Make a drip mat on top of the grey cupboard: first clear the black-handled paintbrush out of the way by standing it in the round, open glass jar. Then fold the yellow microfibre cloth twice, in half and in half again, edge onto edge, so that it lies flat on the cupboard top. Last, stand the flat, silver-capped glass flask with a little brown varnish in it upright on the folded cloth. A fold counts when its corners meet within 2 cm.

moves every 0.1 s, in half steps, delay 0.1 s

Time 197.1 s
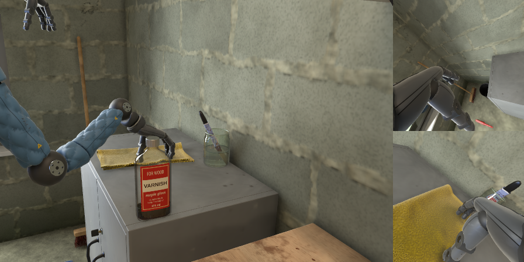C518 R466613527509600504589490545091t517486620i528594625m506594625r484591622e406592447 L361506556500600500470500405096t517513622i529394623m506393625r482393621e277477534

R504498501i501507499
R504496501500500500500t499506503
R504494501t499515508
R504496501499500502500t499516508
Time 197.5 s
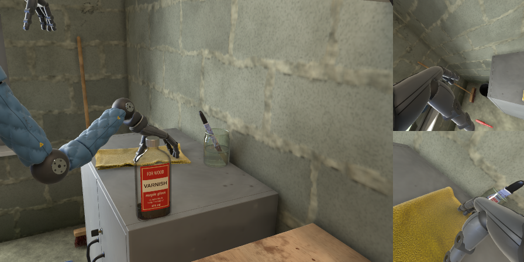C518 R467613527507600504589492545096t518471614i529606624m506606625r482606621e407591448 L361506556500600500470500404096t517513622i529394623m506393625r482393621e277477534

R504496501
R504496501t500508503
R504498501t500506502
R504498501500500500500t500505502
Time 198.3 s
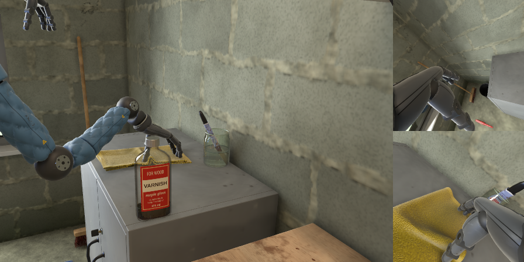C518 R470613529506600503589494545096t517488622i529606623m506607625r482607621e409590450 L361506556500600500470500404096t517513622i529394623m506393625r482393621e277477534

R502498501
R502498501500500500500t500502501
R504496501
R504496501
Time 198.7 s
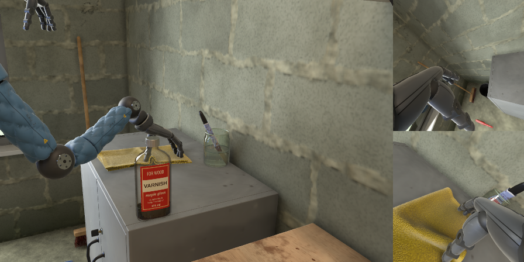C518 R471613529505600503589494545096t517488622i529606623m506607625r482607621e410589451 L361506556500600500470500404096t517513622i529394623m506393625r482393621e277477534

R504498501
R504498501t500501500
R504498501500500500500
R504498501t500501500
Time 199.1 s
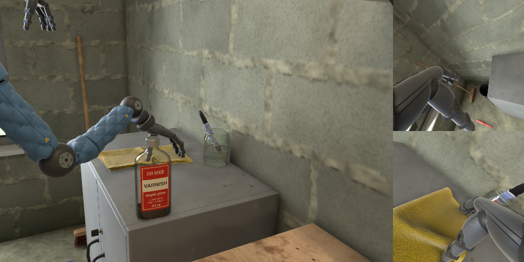C518 R472613530505600503589495545096t517488622i529606623m506607625r482607621e411589452 L361506556500600500470500405096t517513622i529394623m506393625r482393621e277477534

R504496501
R504496501t499500500
R504498501
R504498501
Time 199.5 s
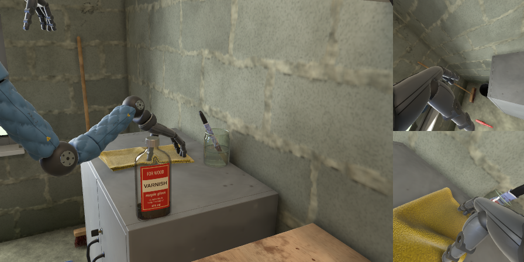C518 R473613531504600502589495545096t517488622i529606623m506607625r482607621e411588453 L361506556500600500470500405096t517513622i529394623m506393625r482393621e277477534

R502496501500500500500
R500496500t501502501
hold
hold
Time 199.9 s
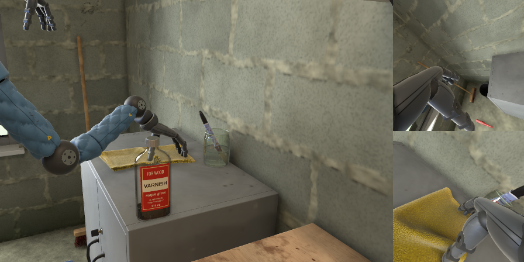C518 R474613531504600502589495545096t516487622i529606623m506607625r482607621e412587454 L361506556500600500470500404096t517513622i529394623m506393625r482393621e277477534

hold
R500496500499500504500
R500494500494500511500
R500490500492500516500
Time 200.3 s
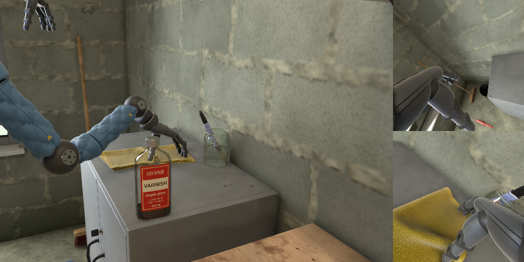C518 R474613531504600502589496545096t517487622i529606623m506607625r482607621e412587454 L361506556500600500470500405096t517513622i529394623m506393625r482393621e277477534

R500490500492500516500t501500500
R500492500493500514500t500499500
R502492501494500511500
R505494508498496506500
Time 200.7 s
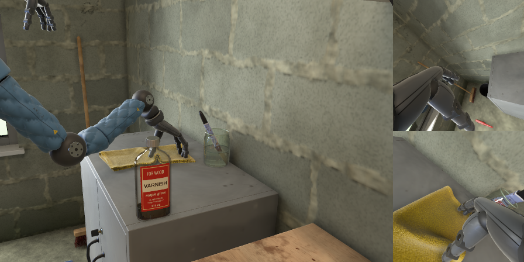C518 R475612531491600496589510545096t517488622i529606623m506607625r482607621e416583459 L361506556500600500470500405096t517513622i529394623m506393625r482393621e277477534

R509498516499492502500
R512498519500490500500
R514498520500490500500
R514498520500490500500m500501500
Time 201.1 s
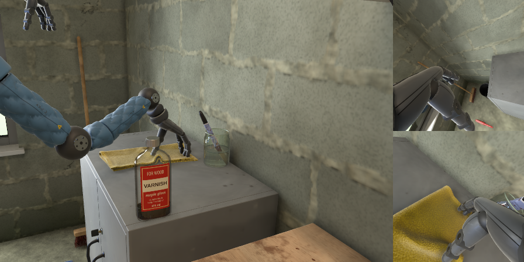C518 R477612534489599494586512549096t517487622i529606623m506607625r482607621e418580462 L361506556500600500470500404096t517513622i529394623m506393625r482393621e277477534

R512498519500490500500
R510498519500492500500
R509494516500492500500
R505478510
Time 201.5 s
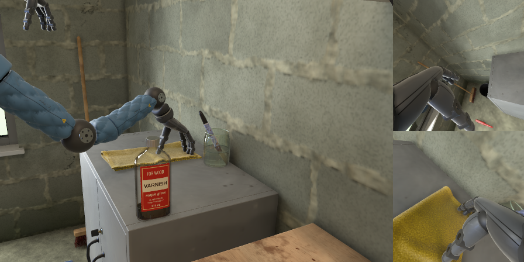C518 R480612539490599493583512555096t517487622i529606623m506607625r482607621e420576466 L361506556500600500470500404096t517513622i529394623m506393625r482393621e277477534

R495460502
R475452497503506497500
R455454494505510493500
R439462493505514493500
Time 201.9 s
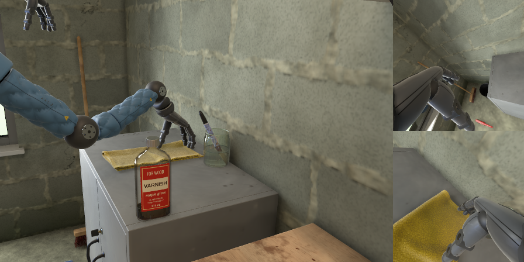C518 R480605540491599494583511555096t517487622i529606623m506607625r482607621e421575467 L361506556500600500470500405096t517513622i529394623m506393625r482393621e277477534

R433468492505516493500
R442476496503512492500
R459482496502508494500
R478490496501506498500
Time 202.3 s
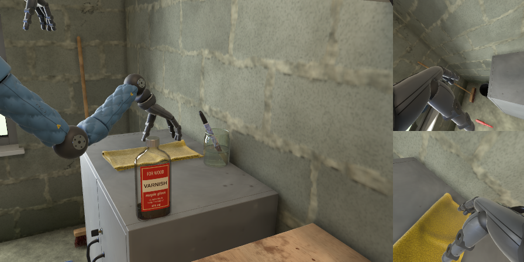C518 R467599539496600498588504547096t517487622i529606623m506607625r482607621e414581465 L361506556500600500470500404096t517513622i529394623m506393625r482393621e277477534

hold
hold
hold
R489498494t500505501i499493501m500497500r500497500
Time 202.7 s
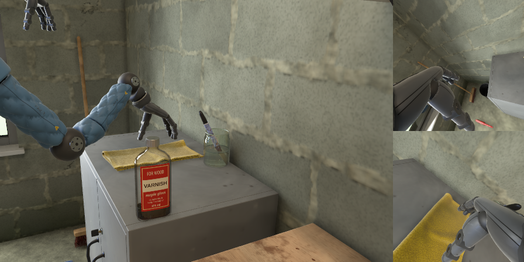C518 R465598539497600498589503545096t517487622i529606623m506607625r482607621e413582465 L361506556500600500470500405096t517513622i529394623m506393625r482393621e277477534

R480500491t500510502i499488501m500491500r501492500
R471502487t500515502i499485501m500488500r501488500
R464504483t500514501i499488500m500488500r501488500
R459506479t500511500i499488500m500488500r501488500
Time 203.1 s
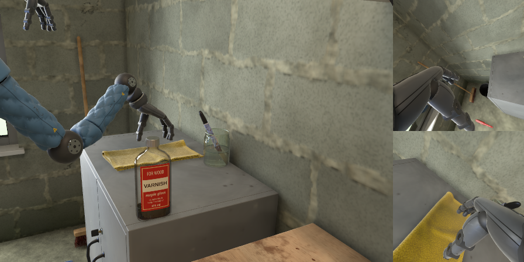C518 R461599538497600498589503545083t517497624i528594625m506599625r483599621e411584463 L361506556500600500470500404096t517513622i529394623m506393625r482393621e277477534

R453508477t500509499i499488500m500488500r501488500
R451508478t499508499i499488500m500488500r501488500
R451506476t499509500i500495500m500488500r501488500
R451506476t500499500i500499500m500499500r500495500
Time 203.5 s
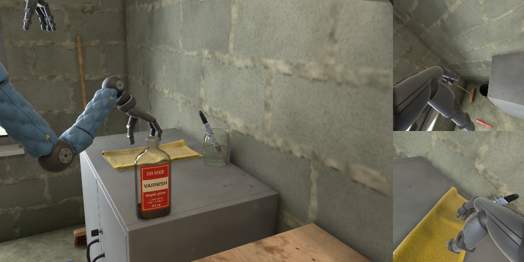C518 R452601533497600498589503545055t517510624i526579625m506584625r484583621e406589458 L361506556500600500470500404096t517513622i529394623m506393625r482393621e277477534

R451508478t501507500i500495500m500499500r500496500
R449508477t501500500i500498500m500497500r500498500
R451508476t500504500
R451506476i500499500m500499500e482512474
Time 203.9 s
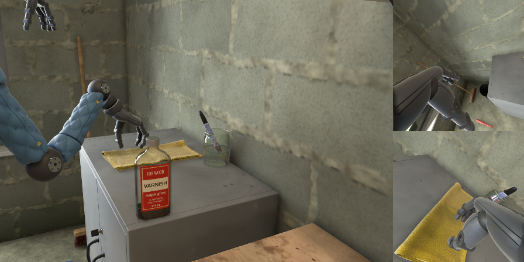C518 R441603528497600498589503545045t517516624i526574625m506580625r485576621e400593453 L361506556500600500470500405096t517513622i529394623m506393625r482393621e277477534

R452506478t500513498i499493499m500498499
R460508481500498500500t500502500i500501500m500498500
R466512483i500502500e493508478
R474514489e506504477
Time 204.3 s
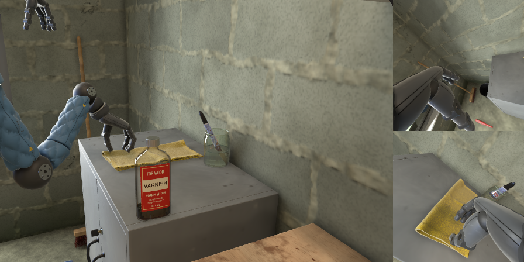C518 R432605524497600499589503545034t517523623i526571624m506576624r485576621e395596447 L361506556500600500470500405096t517513622i529394623m506393625r482393621e277477534

R484518492e509500480
R491522495e501500485
R495522496e497502490
R496518499
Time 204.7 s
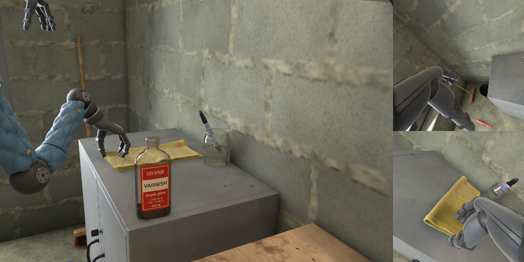C518 R428609522497600498589503546040t517519624i526574625m506575625r485576621e396597442 L361506556500600500470500405096t517513622i529394623m506393625r482393621e277477534

R494514498
R478506490
R461500479
R448500473501500498500
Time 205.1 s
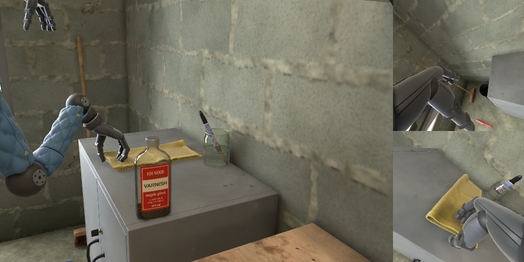C518 R427613522497600499589503546040t517519624i526575625m506575625r485576621e394597440 L361506556500600500470500404096t517513622i529394623m506393625r482393621e277477534

R444502471504500495500e483506464
R454504475507500486500e491504454
R466508481511500476500e488502451
R473510486515500469500e484502450
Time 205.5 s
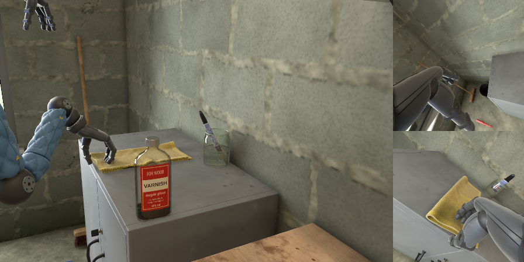C518 R417614516503600502589496546040t517519624i526575625m506575625r485576621e390599432 L361506556500600500470500404096t517513622i529394623m506393625r482393621e277477534

R477510487516500468500e484500450
R479510488516500468500e487498455
R481510489518500468500
R484510492519500466500
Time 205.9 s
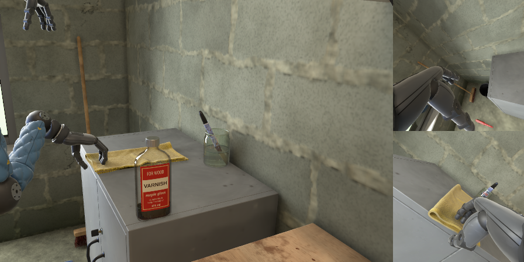C518 R413616514526596513585471543040t517519624i526575625m506576625r485576621e387599421 L361506556500600500470500405096t517513622i529394623m506393625r482393621e277477534

R486510493516500468500
R488510493515500469500
R488510493514500473500
R491506497511500481500
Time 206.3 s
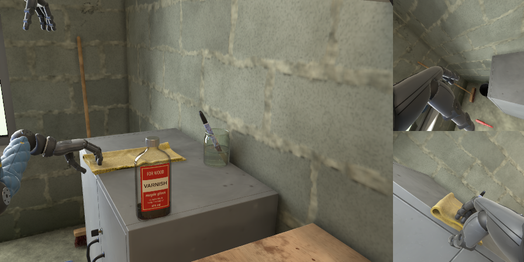C518 R411618513548584524575446538041t517519624i526575625m506576625r485576621e385598415 L361506556500600500470500405096t517513622i529394623m506393625r482393621e277477534

R493504495507500486500
Rm500498499
hold
hold
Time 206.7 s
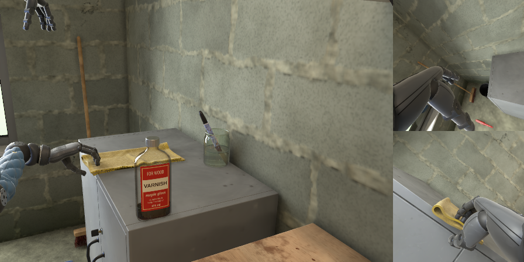C518 R410619513557577529568436535041t517519624i526575625m506576625r485576621e384598413 L361506556500600500470500405096t517513622i529394623m506393625r482393621e277477534

hold
R500494500t500505500i500495500m500495500r500495500
R500492500
R500490500t500505500i500495500r500495500
R500490500t500504500i499495500m500495500r500495500
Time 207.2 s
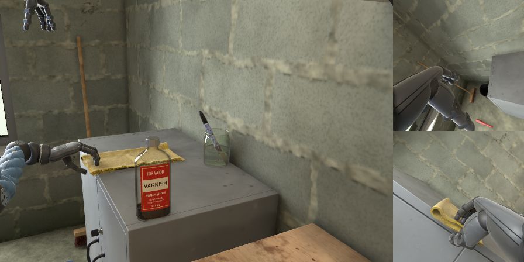C518 R410618513557577529568436535033t517522624i526572625m506572624r485572621e385598413 L361506556500600500470500405096t517513622i529394623m506393625r482393621e277477534

R500492500t500504500i499495500m500495500r500495500
R500492500t500504500i499495500m500495500r500495500
R501492498t500504500i499494500m500495500r500495500
R499492497t500504500i499494500m500495500r500495500
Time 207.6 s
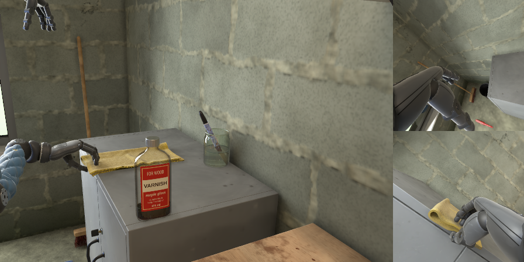C518 R411616513557577529569436535024t517527624i525566625m506567625r486566621e385598413 L361506556500600500470500405096t517513622i529394623m506393625r482393621e277477534

R498492499t500505500i499494500m500495500r500495500
R500492500t500505500i499494500m500495500r500494500
R500492500t500505500i499493500m500495500r500494500
R501492498t500505500i499493500m500495500r501494500
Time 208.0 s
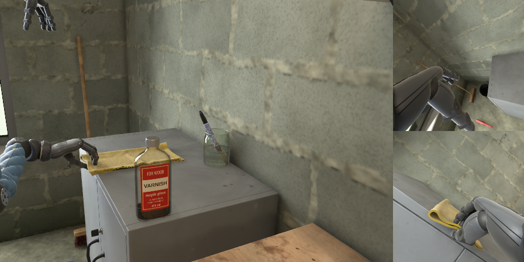C518 R411615513557577529569436535012t517532624i525559625m506561625r486559621e385598414 L361506556500600500470500404096t517513622i529394623m506393625r482393621e277477534

Rt500505500i499493499m500494500r501494500
R500492500t500505500i499492499m500494500r501494500
R504488501498500506500t500506499i499492498m500494499r501494500
R509482503493500512500t500506499m500493499r500495499
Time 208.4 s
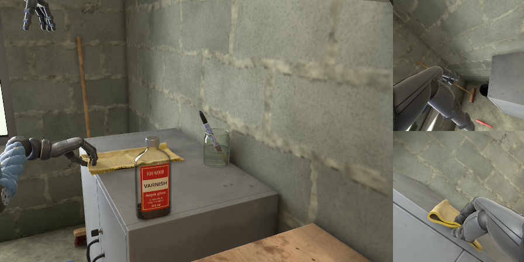C518 R411614514557577529569436535004t517535625i524554626m506555625r487552621e385598414 L361506556500600500470500404096t517513622i529394623m506393625r482393621e277477534

R516474508491500520500t500503499i500496499m500493499e513502522
R522468510487500525500m500493499
R526466511485500529500t501517495i499490496m500496497r500499500
R526470511485500531500t503530489i499484493m500494495
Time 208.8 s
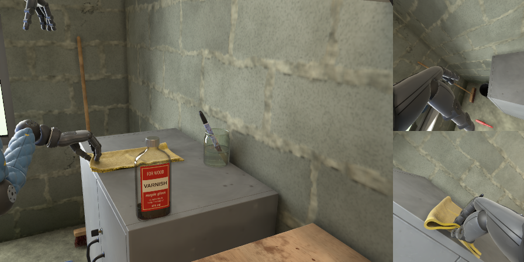C518 R415610515546586523577449539003t517532625i524553626m506551626r487548621e387598418 L361506556500600500470500405096t517513622i529394623m506393625r482393621e277477534

R526474511484500532500t504538483i498479491m500491494
R525478513484500532500
R525482513485500531500
R525484513485500531500
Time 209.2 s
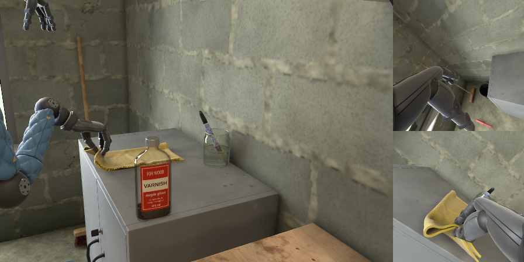C518 R420605518521597511587477544000t516535625i524551625m506552625r487547621e390599429 L361506556500600500470500404096t517513622i529394623m506393625r482393621e277477534

R531486515484500532500
R540486519482500532500
R552490525483500530500
R563494531485500531500
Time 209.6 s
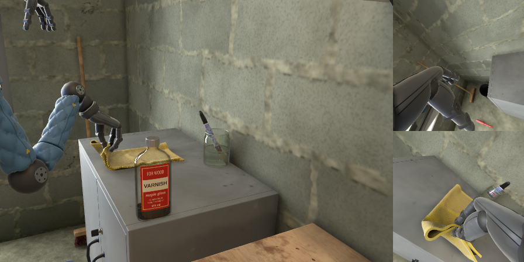C518 R428603522497600498589504545000t516535625i524551625m506552625r487547621e394597444 L361506556500600500470500404096t517513622i529394623m506393625r482393621e277477534

R570496536485500531500
R576496538485500529500
R578496537489500526500
R577498539490500522500
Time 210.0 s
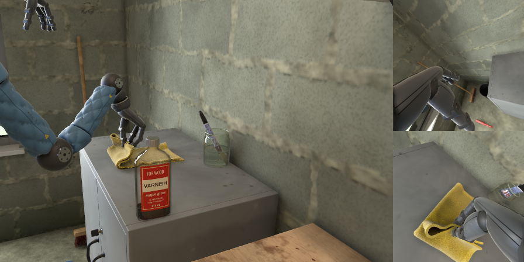C518 R443603530474595486585530543000t516535625i524551625m506552625r487547621e405588461 L361506556500600500470500404096t517513622i529394623m506393625r482393621e277477534

R576498538493500514500t505537483
R574500536495500509500
R572502535498500506500
R567506533499500502500
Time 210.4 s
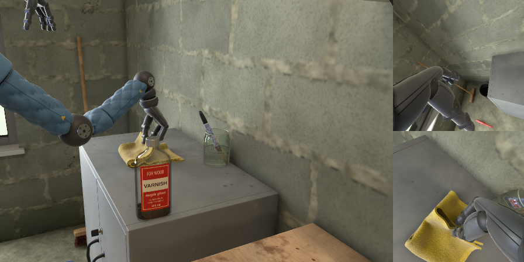C518 R459603538462591481581542542000t516535625i524551625m506552625r487547621e416575473 L361506556500600500470500404096t517513622i529394623m506393625r482393621e277477534

R551506525
R532504516
R517502506
hold
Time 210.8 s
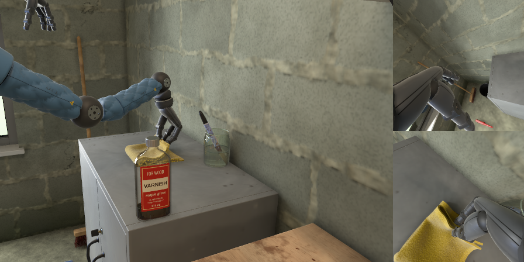C518 R470605543461590481580543542000t516535625i524551625m506552625r487547621e422563480 L361506556500600500470500404096t517513622i529394623m506393625r482393621e276477534

hold
hold
R496496499
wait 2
R505498504500496500500
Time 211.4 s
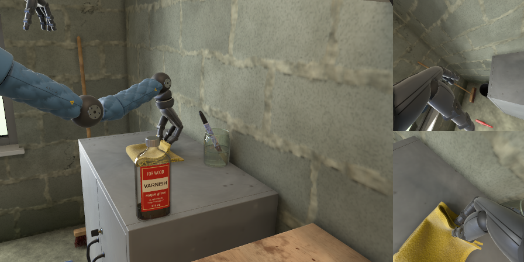C518 R470605543462591481581542541000t516535625i524551625m506552625r487547621e422562480 L361506556500600500470500404096t517513622i529394623m506393625r482393621e276477534

R514500507500492500500
R518500509501492498500
R518502509501492498500
R516500508501492498500
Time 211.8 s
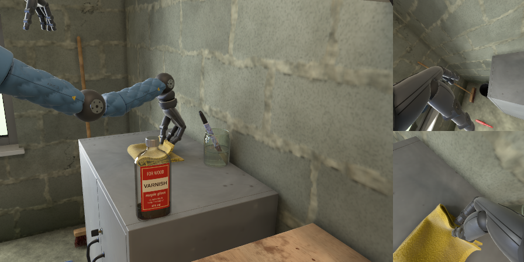C518 R473606545463591479579542545000t516535625i524551625m506552625r487547621e423558482 L361506556500600500470500404096t517513622i529394623m506393625r482393621e276477534

R511498506500492500500
R504498501
hold
R497496497501500498500
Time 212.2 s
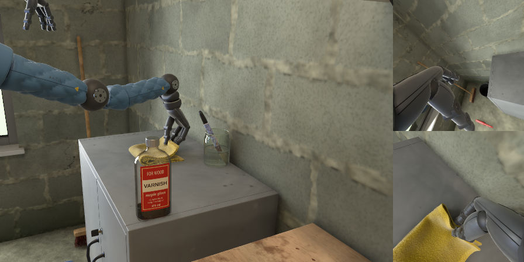C518 R476606547464590477576543549000t516535625i524551625m506552625r487547621e425551485 L361506556500600500470500405096t517513622i529394623m506393625r482393621e276477534

hold
hold
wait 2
R495496496
R494494494
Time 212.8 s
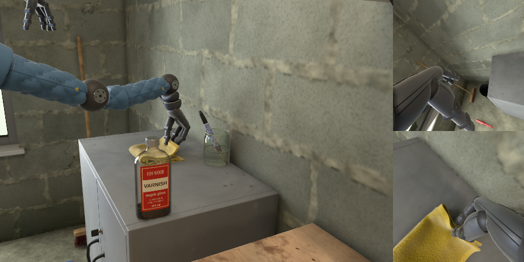C518 R476606547465591477577542549000t516535625i524551625m506552625r487547621e425552485 L361506556500600500470500404096t517513622i529394623m506393625r482393621e276477534

hold
hold
hold
R494506498
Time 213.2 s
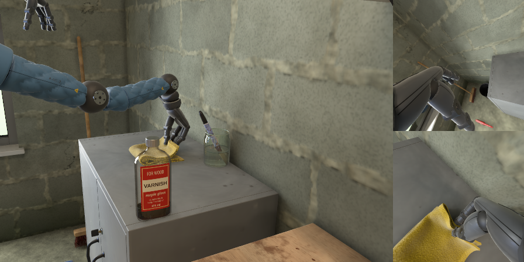C518 R476606546465591477577542549000t516535625i524551625m506552625r487547621e425553484 L361506556500600500470500404096t517513622i529394623m506393625r482393621e276477534

R495514496
R493514495
R493510495
hold
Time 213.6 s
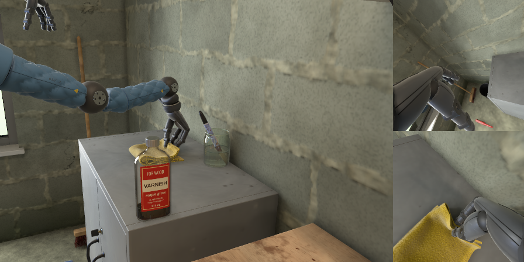C518 R476609546465591477577542549000t516535625i524551625m506552625r487547621e425553484 L361506556500600500470500404096t517513622i529394623m506393625r482393621e276477534

hold
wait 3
Rt504533486i499484493m500493496r500502501
Rt502515494i500498499m500504499r499508500
Rt501494498i501514500m500517500r498519502
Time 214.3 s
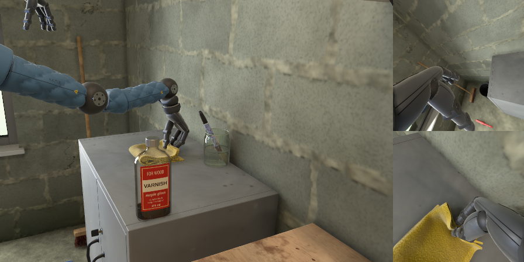C518 R476610546465591477577542549000t516535625i524551625m506552625r487548621e425554484 L361506556500600500470500404096t517513622i529394623m506393625r482393621e276477534

Rt501486499i502520500m500520501r498520500
Rt501482500i502520499m500518500r499513500
Rt500488500i501512499m500508500r499508499
R497496497t500496500i500504499m500502499r500505499
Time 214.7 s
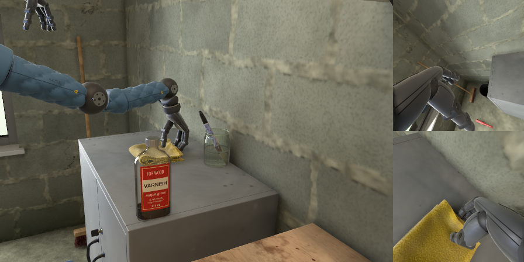C518 R476610546465591477577542549034t517522623i526571625m506573625r486568621e425554484 L361506556500600500470500404096t517513622i529394623m506393625r482393621e276477534

Rm500499500
R499486497i500499500r500502500
R500470500t500501500
R499456504501502496500
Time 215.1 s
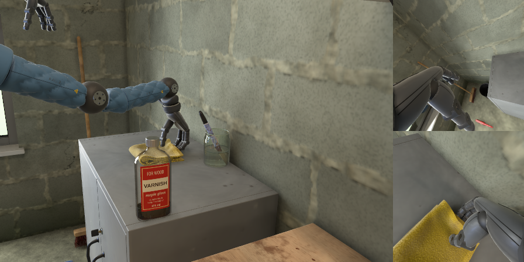C518 R476609546465591477577542549036t517520623i526573624m506573624r485572621e425553484 L361506556500600500470500404096t517513622i529394623m506393625r482393621e276477534

R494452506503502492500
R479462511507504488500
R464476517511506481500
R452484521513508475500
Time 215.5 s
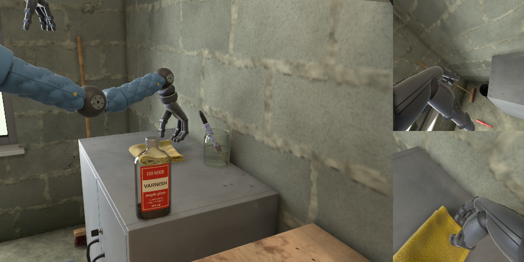C518 R474601549471594482581534548035t517521623i526572624m506573625r485573621e423556483 L361506556500600500470500405096t517513622i529394623m506393625r482393621e276477534

R448486521514508473500
R450488520515506476500
R460490517514506479500
R470492512510506484500
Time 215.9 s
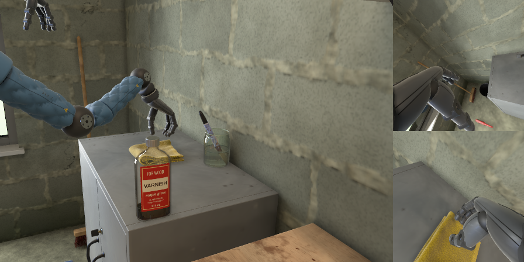C518 R465598554489599494588513546035t517521623i526572624m506573625r485573621e415570479 L361506556500600500470500404096t517513622i529394623m506393625r482393621e276477534

R478494509506504489500
R488496504
R494496500501500498500
R496496499
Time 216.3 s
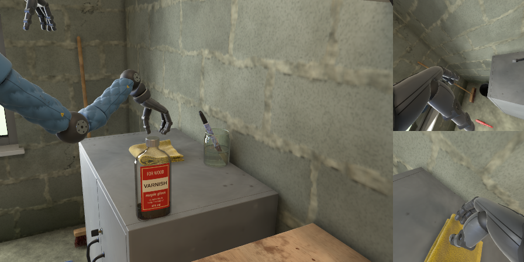C518 R462598556496600498589505544035t517521623i526572624m506573625r485573621e411574478 L361506556500600500470500404096t517513622i529394623m506393625r482393621e277477534

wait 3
R498496499
R500496500
hold
hold
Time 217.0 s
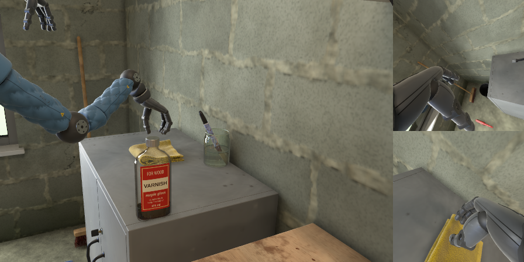C518 R462598556496600498589505545035t517521623i526572624m506573625r485573621e411574478 L361506556500600500470500404096t517513622i529394623m506393625r482393621e277477534

hold
R509500503498500506500t500494500i501506500m500506500r499506500
R520506509494500511500t500488500i501512500m500511500r499512500
R531510515491500518500
